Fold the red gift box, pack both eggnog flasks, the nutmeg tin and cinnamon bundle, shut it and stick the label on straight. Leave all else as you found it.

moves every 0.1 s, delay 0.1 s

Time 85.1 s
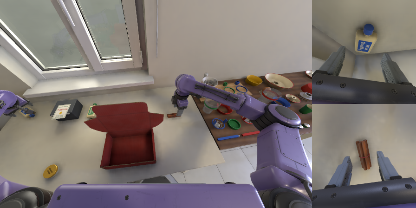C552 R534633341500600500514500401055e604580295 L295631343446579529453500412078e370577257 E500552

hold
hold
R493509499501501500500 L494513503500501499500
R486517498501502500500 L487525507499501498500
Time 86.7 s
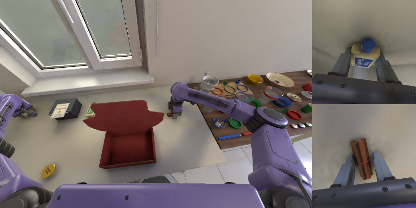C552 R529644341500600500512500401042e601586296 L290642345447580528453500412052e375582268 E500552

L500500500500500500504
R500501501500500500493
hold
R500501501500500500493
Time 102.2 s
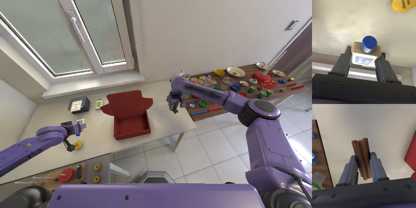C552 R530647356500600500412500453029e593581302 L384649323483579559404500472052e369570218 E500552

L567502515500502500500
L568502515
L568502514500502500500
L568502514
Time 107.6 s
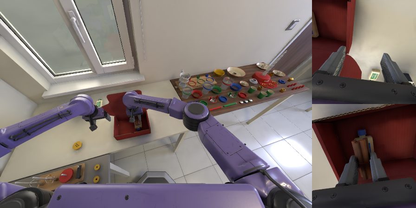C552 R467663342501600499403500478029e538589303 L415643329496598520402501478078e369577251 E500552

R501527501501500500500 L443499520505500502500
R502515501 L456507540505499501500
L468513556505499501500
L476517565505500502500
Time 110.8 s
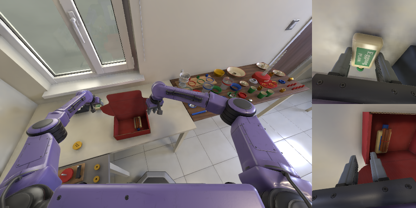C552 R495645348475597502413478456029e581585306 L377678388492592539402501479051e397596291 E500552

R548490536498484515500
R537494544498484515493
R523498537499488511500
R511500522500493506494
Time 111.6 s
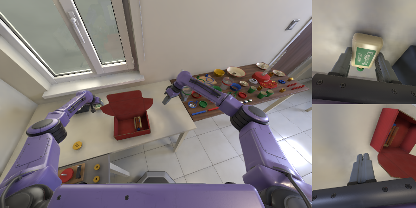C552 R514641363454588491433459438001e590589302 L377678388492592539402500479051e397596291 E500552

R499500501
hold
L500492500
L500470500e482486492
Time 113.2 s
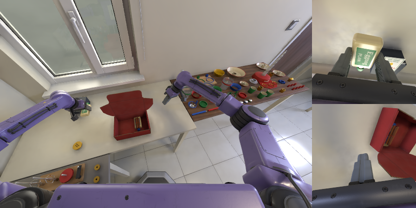C552 R514642363454588491433459438000e590589301 L378650351492593536402500478051e369578254 E500552

L507500428497500499500
L514500431497500499500
L529500447496500499500
L546500470496500499500
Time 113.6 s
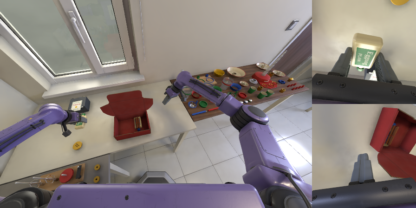C552 R515642363454588491433459438000e591589301 L381650329493594533402500478051e367575235 E500552

L561501492496500499500
L569501506497500499500
L572500512497500499500
L572500513
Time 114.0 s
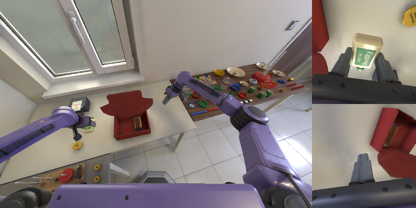C552 R514642363454588491433459438000e590589301 L400650325493596529402500478051e366575235 E500552

L571499513498500499500e509513555
L571500512498500499500e514516558
L571500512498500499500
L571500513498500499500
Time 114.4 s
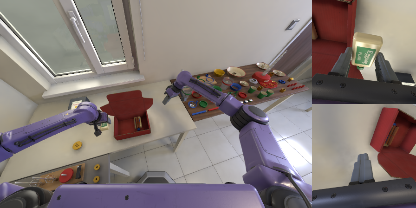C552 R514641363454588491433459438000e591589301 L422650330494596526402500478051e369578253 E500552

L568505513500500499500
L562515511503500500500
L548531508508500501500e527523537
L528549504512500503500
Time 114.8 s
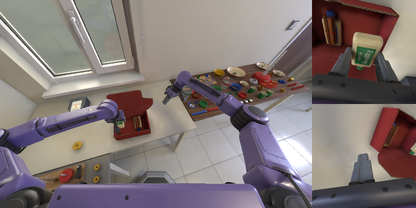C552 R514641363454588491433459438000e590589301 L444652334494596527403500478051e377583272 E500552

L511557501512500502500
L502557499509500501500
L499547498
L499537498
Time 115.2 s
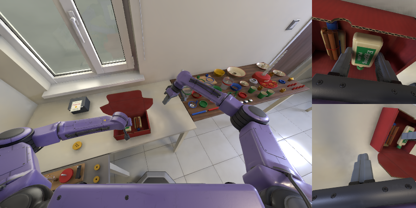C552 R514641363454588491433459438000e591589301 L449670335492592537403500477051e383591278 E500552

L499525499
hold
L499506499
hold
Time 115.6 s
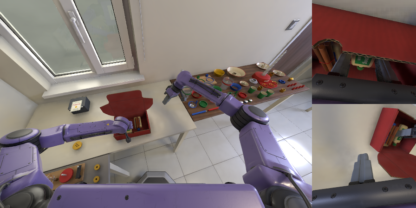C552 R514641363454588491433459438000e590589302 L449676335491592539403500477052e384594279 E500552

hold
L500500501500500500500
hold
hold
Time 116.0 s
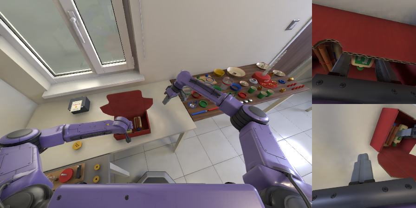C552 R514641363454588491433459438000e590589301 L449676335491592539403501477051e384594279 E500552

hold
hold
L499500500500500500514
L499501500
hold
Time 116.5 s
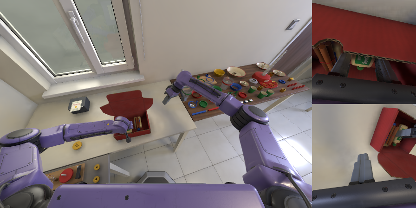C552 R514641363454588491433459438000e590589301 L449676335491592539403501478062e384594279 E500552

L498489500494500499500
L497471501487500498500
L494452503480500496500
L493441502477500495500e495471503
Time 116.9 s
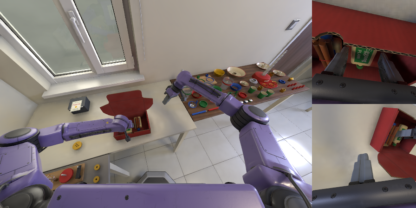C552 R514641363454588491433459438000e591589301 L449674335492594534403500477065e384592279 E500552

L482444496479500495500e488473492
L466457485485501496500e479479475
L450474475e470484456
L439489469498500499514e467488442
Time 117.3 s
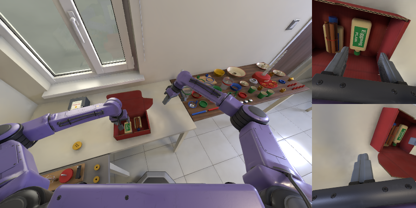C552 R514641363454588491433459438000e590589301 L443657334497599513403500477065e380583277 E500552

L434497466501500500500
L433502465503500501500
L434503465503500501500
L434503464503500502500
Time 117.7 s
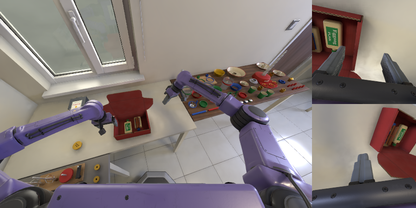C552 R515641363454588491433459438000e591589301 L423654324498599512402501478079e370579257 E500552

L434503465504500502500
L434503465504500501500
L434503465504499501500e505482434
L433502465503499501500
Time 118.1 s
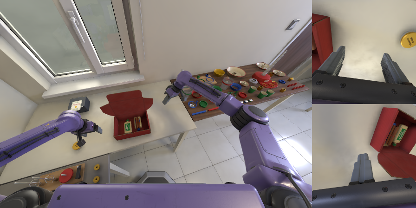C552 R514641363454588491433459438000e591589301 L402655313497599517402500478079e366574233 E500552

L435506466503500502500
L437512467503500502500
L450524474503500501500
L467537483
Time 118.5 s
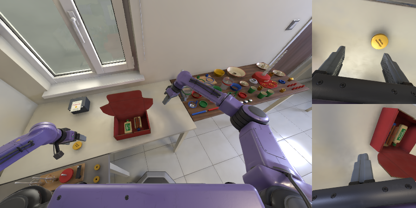C552 R514641363454588491433459438000e590589301 L381657302496598520402500478079e370570215 E500552

L484537492
L495525497
hold
hold
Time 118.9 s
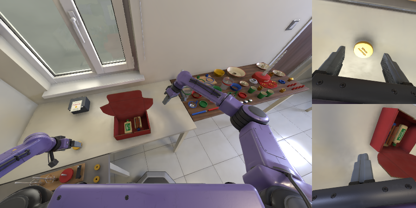C552 R515641363454588491433459438000e591589301 L372668298495597522403500478079e370570214 E500552

hold
hold
L498508508
L496515515
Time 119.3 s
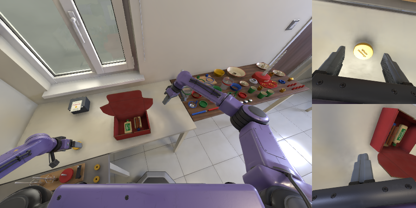C552 R514641363454588491433459438000e590589301 L372668298495597522403500478079e370570214 E500552

L496523516
L497525511
L499524505
L500520501
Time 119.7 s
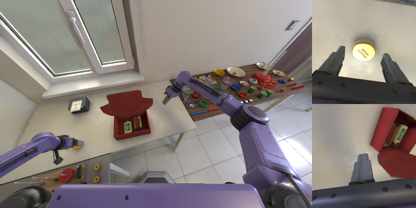C552 R514641363454588491433459438000e591589301 L371674301495597522403500478079e368573221 E500552

L500514499
L500507499
hold
L500500500500500500460
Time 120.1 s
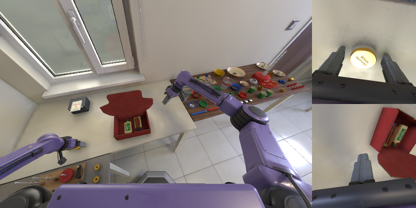C552 R514641363454588491433459438000e590589301 L371680302495597522403500478079e367574224 E500552

L500500500500500500460
L500500500500500500460
L500500500500500500460
L500500500500500500490
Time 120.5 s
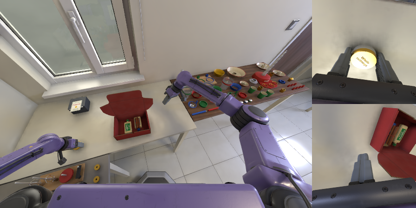C552 R514641363454588491433459438000e590589301 L371680302495597522403500478053e367574224 E500552

L500500500500500500490
L500500500500500500490
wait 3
L500477500
L500454500
L500434500
L504430501
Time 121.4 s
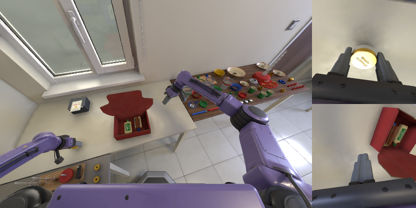C552 R515641363454588491433459438000e591589301 L371672302495597522403500477053e368573221 E500552

L517439506
L533452513499500500500
L549472520498500500500
L560487524
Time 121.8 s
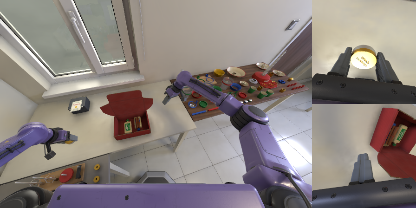C552 R514641363454588491433459438000e590589301 L377653304495597522403500477053e370570214 E500552

L565498526498500499500
L567501526498501499500
L568502526498501499500
L568502526498500499500
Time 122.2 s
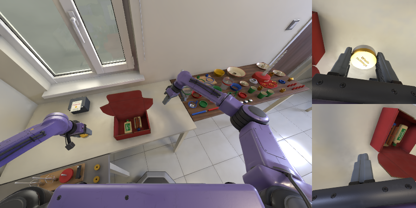C552 R514641363454588491433459438000e590589301 L397651312496598519403500478053e367573226 E500552

L568502526498500499500
L568502527498500499500
L568502527498500499500e516516570
L568502526e522516569
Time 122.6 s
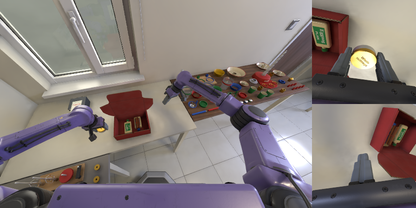C552 R514641363454588491433459438000e591589301 L419652321496599517403500478053e368577247 E500552

L568502525498500499500e528516567
L566505525e532514563
L555519521502500500500e531516551
L541535516506500501500e527520536
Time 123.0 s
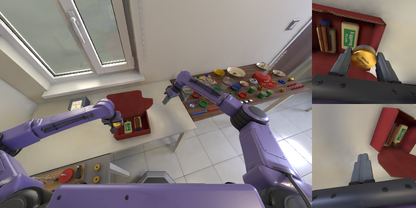C552 R514641363454588491433459438000e590589301 L441653330497599514403500477053e376582270 E500552

L523545509507501501500e518522519
L510547504507501501500e511521508
L502540500e506517502
L499532499e504513500
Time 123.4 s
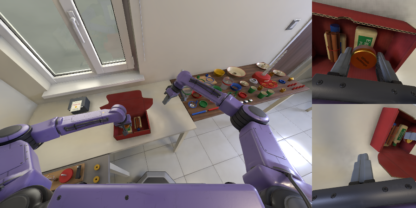C552 R514641363454588491433459438000e590589301 L449667333495598521403500478053e383588280 E500552

L499519499
L499510500
hold
hold
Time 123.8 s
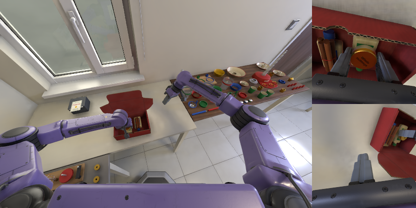C552 R514641363454588491433459438000e590589301 L449673333495597522402500478053e384592280 E500552

hold
L500500499500500500513
hold
hold
hold
